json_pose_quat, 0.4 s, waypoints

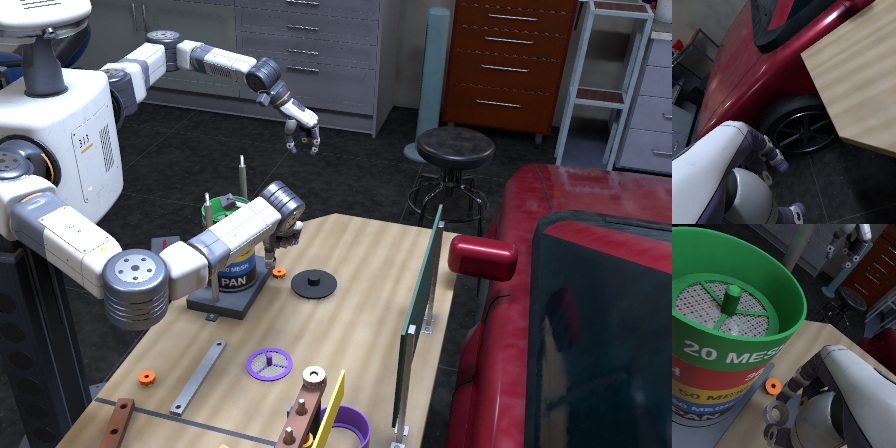R 488 -4 106, -14 -1 -99, -4 100 0, 12, tips 15 25 125, 15 62 126, 6 44 69, -10 40 60, -21 40 55. L 476 445 146, 0 0 -100, -100 -4 0, 22, tips 15 -21 125, 15 -73 126, 6 -44 74, -10 -40 66, -21 -39 60. Base. Camera 766 -1144 917, -10 84 -53, 99 14 3
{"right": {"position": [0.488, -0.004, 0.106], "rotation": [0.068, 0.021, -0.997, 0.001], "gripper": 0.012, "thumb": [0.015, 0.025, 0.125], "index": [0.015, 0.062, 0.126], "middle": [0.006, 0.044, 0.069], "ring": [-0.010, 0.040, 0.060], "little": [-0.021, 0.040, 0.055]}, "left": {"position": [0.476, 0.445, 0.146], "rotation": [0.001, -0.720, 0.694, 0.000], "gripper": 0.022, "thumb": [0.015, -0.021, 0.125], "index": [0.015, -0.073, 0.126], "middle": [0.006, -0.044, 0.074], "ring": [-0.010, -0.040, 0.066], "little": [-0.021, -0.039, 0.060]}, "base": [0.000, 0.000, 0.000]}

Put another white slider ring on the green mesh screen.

{"right": {"position": [0.485, -0.009, 0.196], "rotation": [0.070, 0.021, -0.997, 0.002], "gripper": 0.000, "thumb": [0.016, 0.032, 0.124], "index": [0.016, 0.055, 0.124], "middle": [0.006, 0.043, 0.068], "ring": [-0.010, 0.041, 0.060], "little": [-0.021, 0.041, 0.053]}, "left": {"position": [0.475, 0.445, 0.146], "gripper": 0.021, "index": [0.015, -0.072, 0.126], "middle": [0.006, -0.043, 0.074], "little": [-0.021, -0.039, 0.059]}}
